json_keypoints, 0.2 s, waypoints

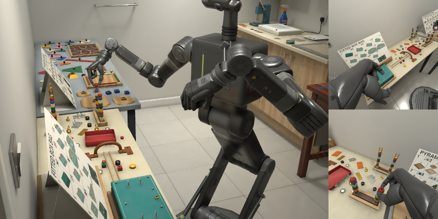R 238 -640 184, 17 35 -92, 91 -42 1, 6, tips 15 33 124, 15 62 125, 7 45 63, -10 43 56, -22 41 51. L 429 201 375, -27 -28 -92, -76 65 2, 29, tips 15 -16 124, 15 -78 125, 6 -44 74, -10 -41 66, -22 -39 59. Base. Camera 1232 872 826, -64 -65 -41, -71 70 1
{"right": {"points": [216.9, -681.5, 294.5, 225.8, -634.4, 183.7, 249.3, -645.3, 184.0], "thumb": [15.3, 32.6, 123.9], "index": [15.3, 62.0, 125.1], "middle": [6.9, 45.0, 63.0], "ring": [-10.1, 43.3, 55.8], "little": [-21.8, 41.4, 50.7]}, "left": {"points": [461.7, 234.7, 485.9, 410.4, 217.2, 376.1, 447.7, 185.0, 374.9], "thumb": [15.0, -16.3, 124.4], "index": [14.9, -77.6, 125.3], "middle": [6.2, -43.6, 74.1], "ring": [-10.0, -40.7, 65.6], "little": [-21.7, -38.6, 59.3]}, "base": [0.0, 0.0, 0.000]}

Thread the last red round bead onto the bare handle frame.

{"right": {"points": [216.8, -681.5, 281.6, 228.4, -635.6, 170.9, 246.6, -643.9, 171.1], "thumb": [15.9, 46.3, 119.6], "index": [17.3, 50.2, 121.0], "ring": [-10.4, 42.8, 55.7], "little": [-21.3, 41.3, 50.9]}, "left": {"points": [463.1, 233.7, 485.7, 410.8, 217.2, 376.2, 447.8, 184.4, 374.6], "thumb": [15.1, -15.9, 124.4], "index": [15.0, -77.5, 125.3], "middle": [5.8, -43.5, 72.7], "ring": [-10.0, -40.6, 65.2], "little": [-21.5, -38.6, 59.3]}, "base": [0.0, -0.5, 0.000]}
